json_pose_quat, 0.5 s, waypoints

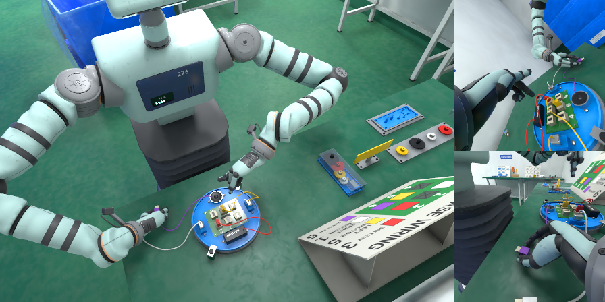R 319 -175 12, -68 12 -72, 18 98 0, 16, tips 13 20 104, 13 59 105, 5 36 63. L 416 45 127, 14 -38 -91, -32 86 -41, 0, tips 41 -74 76, 12 -53 107, 5 -36 63. Base. Camera 774 -98 771, -59 22 -78, 42 91 -6
{"right": {"position": [0.319, -0.175, 0.012], "rotation": [0.372, -0.083, -0.924, -0.033], "gripper": 0.016, "thumb": [0.013, 0.020, 0.104], "index": [0.013, 0.059, 0.105], "middle": [0.005, 0.036, 0.063]}, "left": {"position": [0.416, 0.045, 0.127], "rotation": [0.037, -0.172, 0.963, -0.204], "gripper": 0.000, "thumb": [0.041, -0.074, 0.076], "index": [0.012, -0.053, 0.107], "middle": [0.005, -0.036, 0.063]}, "base": [0.000, 0.000, 0.000]}

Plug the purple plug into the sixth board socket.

{"right": {"position": [0.319, -0.175, 0.008], "rotation": [0.371, -0.088, -0.924, -0.035], "gripper": 0.010, "thumb": [0.012, 0.023, 0.104], "index": [0.013, 0.056, 0.105], "middle": [0.006, 0.036, 0.062]}, "left": {"position": [0.417, 0.045, 0.127], "rotation": [0.039, -0.169, 0.963, -0.204], "thumb": [0.027, -0.037, 0.066], "index": [0.009, -0.045, 0.105]}}
